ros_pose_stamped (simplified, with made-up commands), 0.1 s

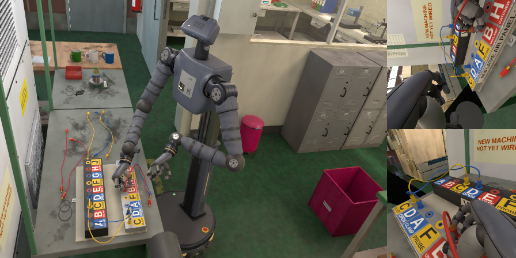R 524 131 42, -1 72 -70, 99 12 10, 0, tips 19 36 104, 19 57 108, 6 46 62, -11 43 56, -22 42 51. L 411 261 159, 24 72 -65, -95 31 -1, 23, tips 17 -21 107, 17 -73 107, 6 -43 74, -10 -40 66, -21 -39 60. Base. Camera 1097 1164 1237, -57 -61 -55, -79 60 14
right_pose: {position: {x: 0.5242, y: 0.1306, z: 0.0419}, orientation: {x: -0.597, y: -0.702, z: -0.292, w: 0.257}}
right_gripper: {position: 0.0001}
right_thumb: {thumb_x: 0.0190, thumb_y: 0.0363, thumb_z: 0.1044}
right_index: {index_x: 0.0190, index_y: 0.0572, index_z: 0.1077}
right_middle: {middle_x: 0.0061, middle_y: 0.0456, middle_z: 0.0622}
right_ring: {ring_x: -0.0106, ring_y: 0.0429, ring_z: 0.0557}
right_little: {little_x: -0.0225, little_y: 0.0416, little_z: 0.0509}
left_pose: {position: {x: 0.4109, y: 0.2607, z: 0.1592}, orientation: {x: -0.533, y: 0.734, z: 0.245, w: 0.343}}
left_gripper: {position: 0.0227}
left_thumb: {thumb_x: 0.0168, thumb_y: -0.0207, thumb_z: 0.1065}
left_index: {index_x: 0.0170, index_y: -0.0734, index_z: 0.1074}
left_middle: {middle_x: 0.0060, middle_y: -0.0433, middle_z: 0.0744}
left_ring: {ring_x: -0.0100, ring_y: -0.0402, ring_z: 0.0657}
left_little: {little_x: -0.0214, little_y: -0.0391, little_z: 0.0597}
base: {forward: 0.0000, left: 0.0000, turn_left: 0.000}

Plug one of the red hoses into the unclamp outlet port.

right_pose: {position: {x: 0.5249, y: 0.1229, z: 0.0366}, orientation: {x: -0.599, y: -0.702, z: -0.287, w: 0.255}}
right_gripper: {position: 0.0005}
right_thumb: {thumb_x: 0.0203, thumb_y: 0.0575, thumb_z: 0.0905}
right_index: {index_x: 0.0231, index_y: 0.0360, index_z: 0.0925}
right_middle: {middle_x: 0.0062, middle_y: 0.0456, middle_z: 0.0615}
right_ring: {ring_x: -0.0108, ring_y: 0.0429, ring_z: 0.0554}
right_little: {little_x: -0.0215, little_y: 0.0420, little_z: 0.0506}
left_pose: {position: {x: 0.4115, y: 0.2600, z: 0.1592}, orientation: {x: -0.533, y: 0.734, z: 0.245, w: 0.343}}
left_gripper: {position: 0.0224}
left_thumb: {thumb_x: 0.0170, thumb_y: -0.0204, thumb_z: 0.1058}
left_index: {index_x: 0.0170, index_y: -0.0735, index_z: 0.1075}
left_middle: {middle_x: 0.0061, middle_y: -0.0434, middle_z: 0.0739}
left_ring: {ring_x: -0.0100, ring_y: -0.0402, ring_z: 0.0658}
left_little: {little_x: -0.0214, little_y: -0.0392, little_z: 0.0597}
